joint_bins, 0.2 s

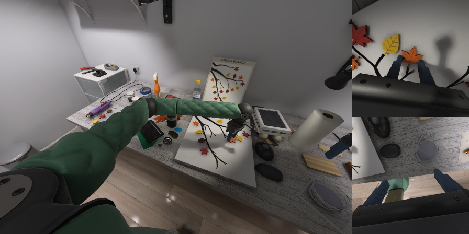R joints 125 83 -117 133 98 -93 50, 523 -424 1040, 0 0 -100, 0 -100 0, 110. L joints 71 17 -85 95 72 -91 -47, 721 -119 795, 0 0 -100, -82 57 0, 39. Torso joints 630. Base. Head 21 41. Camera 140 25 1397, 70 27 -66, 35 -93 -1

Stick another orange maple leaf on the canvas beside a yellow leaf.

128 128 128 128 128 128 128 255 128 128 128 128 128 128 128 125 128 128 128 128 128 128
